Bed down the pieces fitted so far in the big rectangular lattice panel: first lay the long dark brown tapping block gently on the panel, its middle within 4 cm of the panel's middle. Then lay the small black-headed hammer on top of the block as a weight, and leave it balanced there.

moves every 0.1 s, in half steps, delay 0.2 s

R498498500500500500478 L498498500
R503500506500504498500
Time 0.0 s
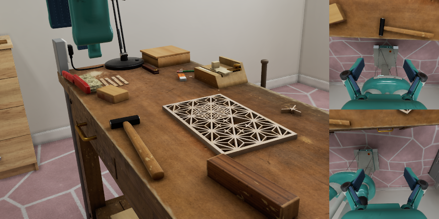C522 R481512320500600500544500410096e412471307 L456539432500600500544500410096e384484430

R512506520499512494500
R520514533500520488500
R527520544500528484500
R530524548498532484500
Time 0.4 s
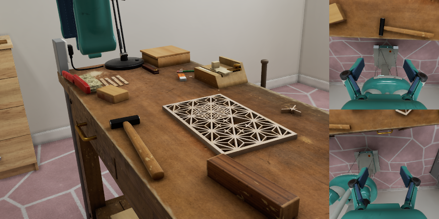C522 R483514324504600500536498407074e412470308 L456539432500600500544500410096e384484430

R532526550498532482500
R534526553500532482500
R532526550500532482500
R532530550498532482500
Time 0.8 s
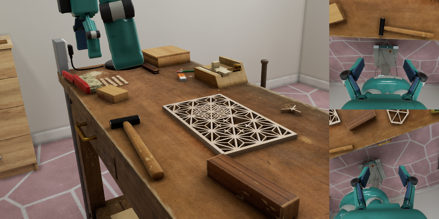C522 R491521336517598496509494401074e414471312 L456539432500600500544500410096e384484430

R530532550498532482500
R530534550500532482500
R532534550500532482500
R532536550498532482500
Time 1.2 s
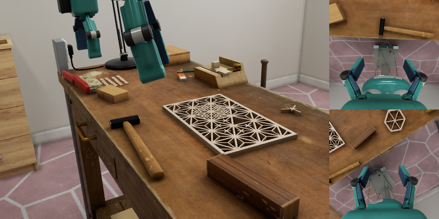C522 R498528347528595489484493401074e417473318 L456539432500600500544500410096e384484430

R532540550498534482500
R532542550501534480500
R532544550501532480500
R530548550498532482500
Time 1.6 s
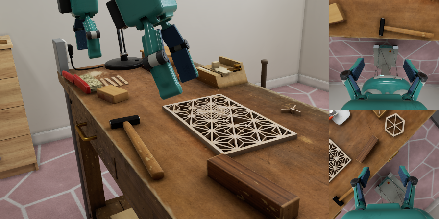C522 R506538358537591480460496409074e424478328 L456539432500600500544500410096e384484430

R530554550498532482500
R532558550498532482500
R532562548498532482500
R530566550500532482500
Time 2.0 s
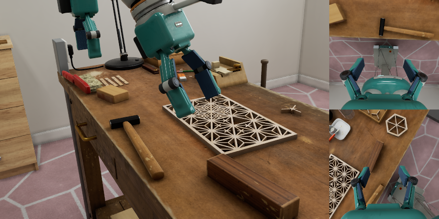C522 R512548367541586470441500419074e431488341 L456539432500600500544500410096e384484430

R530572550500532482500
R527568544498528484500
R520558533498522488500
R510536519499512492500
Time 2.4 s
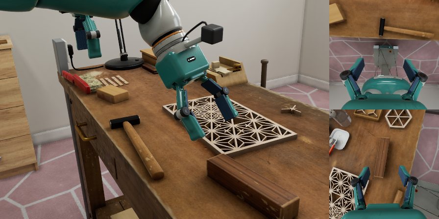C522 R519565378543580458423508437074e437508356 L456539432500600500544500410096e384484430

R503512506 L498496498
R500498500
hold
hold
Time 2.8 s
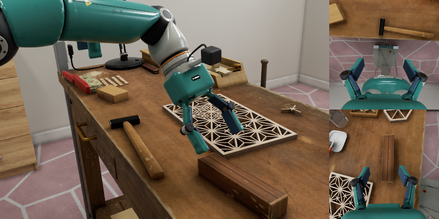C522 R520569380543579456421510439074e438515361 L456539432500600500544500410096e384484430

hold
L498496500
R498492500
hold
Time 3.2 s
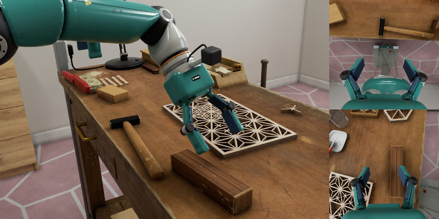C522 R520569380543579457421510439074e438515361 L456539432500600500544500410096e384484429

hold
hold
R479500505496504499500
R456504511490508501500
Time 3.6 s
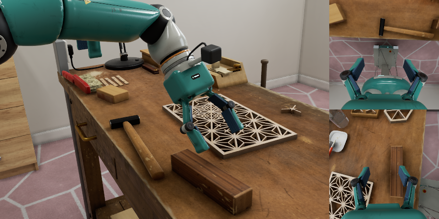C522 R519568380543579456421510439074e438515361 L456539432500600500544500410096e384484430

R440518514483508504500
R438536510481510504500
R462550501488506502500
R491552493
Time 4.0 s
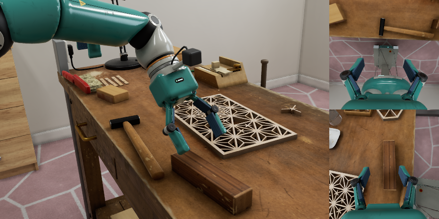C522 R509573383539575446418502443074e435514365 L456539432500600500544500410096e384484430

R503542490
R503526492
hold
R500500500500500500500
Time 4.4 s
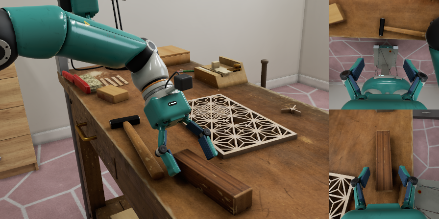C522 R508583381538574444417501444074e437518365 L456539432500600500544500410096e384484430

R500496500500500500460
R498496500500500500460
R498496500500500500460
R498496500500500500460
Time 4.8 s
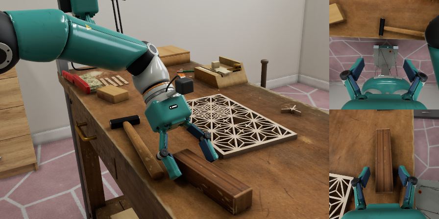C522 R508583381538574444417501444059e437519365 L456539432500600500544500410096e384484430

R498498498500500500460
R500498498500500500460
hold
hold
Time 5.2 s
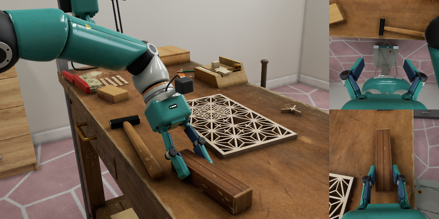C522 R508583381538574444417500444039e437519365 L456539432500600500544500410096e384484430

hold
hold
R498494500
R498482500
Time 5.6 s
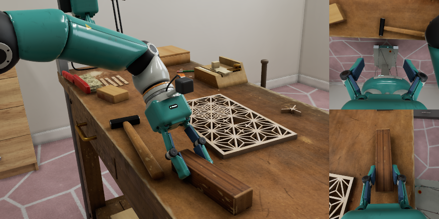C522 R508583381538574444417500444039e437519365 L456539432500600500544500410096e384484430

R498464500
R498448500
R498446500
R498462500
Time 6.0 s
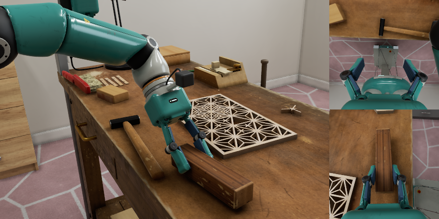C522 R508577381538574444417500444039e436516365 L456539432500600500544500410096e384484430

hold
hold
hold
R501494510498492500500 L484496518
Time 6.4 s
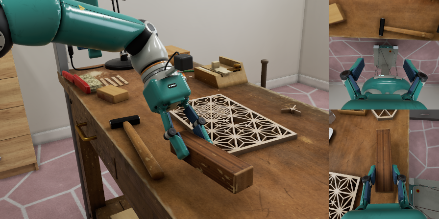C522 R508573381538574444417500444039e435514364 L456539432500600500544500410096e384484430

R501492522498482500500 L468496542
R501492538500472500500 L453496567
R502490549500464498500 L444498580
R505492553500462498500 L439496585
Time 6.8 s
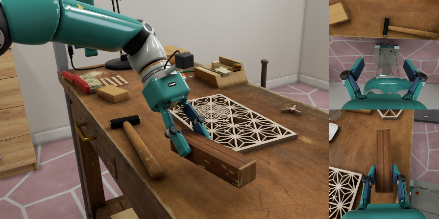C522 R509572386544574449424500435039e434512365 L450539440500600500544500410096e379481434

R505494555500462500500 L439496585
R505494555500462500500 L449496570
R503494555500462500500 L461498552
R505494557500462500500 L478496527
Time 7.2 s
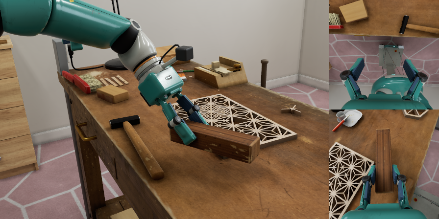C522 R510572398557573463446500416039e432509366 L439539458500600499544499410096e368477443

R505496559500462500500
R505496559500462500500
R505496559500462498500
R504496563500462498500
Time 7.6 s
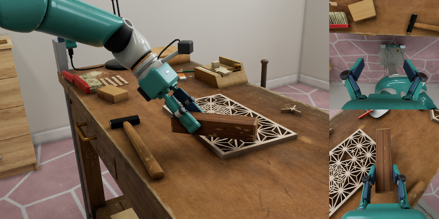C522 R512571412565574483475499403039e430508368 L436539461500600500544500410096e366476444

R504498567500462500500
R505500573500462500500
R506504577500462500500
R504518567500470498500
